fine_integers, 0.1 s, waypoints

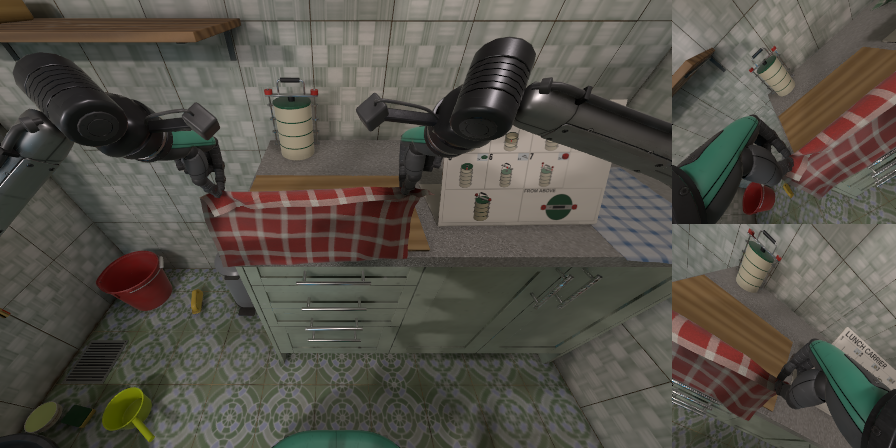R 473 -122 1111, 9 0 -100, 100 -1 9, 0, tips 16 41 123, 17 55 124, 6 45 63, -10 43 56, -22 41 51. L 473 213 1105, 10 -2 -100, -99 7 -10, 0, tips 16 -40 123, 16 -54 124, 6 -45 63, -10 -43 56, -22 -42 51. Base. Head 0 40. Camera 115 0 1363, 72 0 -69, 0 -100 0
47283,-12241,111137,21840,21708,931,0,1585,4111,12277,1694,5528,12443,649,4525,6306,-984,4294,5580,-2227,4136,5099,47338,21309,110548,-20971,22539,-1208,0,1621,-4037,12278,1644,-5434,12401,646,-4486,6294,-1010,-4270,5601,-2185,-4180,5105,0,0,0,17,6968

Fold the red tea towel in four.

48495,-12262,109783,21795,21697,1007,0,1699,5500,11738,1886,4009,11804,645,4524,6292,-992,4311,5561,-2201,4135,5095,48462,21297,109280,-20914,22740,-1002,0,1723,-5528,11679,1913,-3931,11715,641,-4469,6304,-1061,-4240,5627,-2146,-4180,5101,2,-8,1,-143,6952
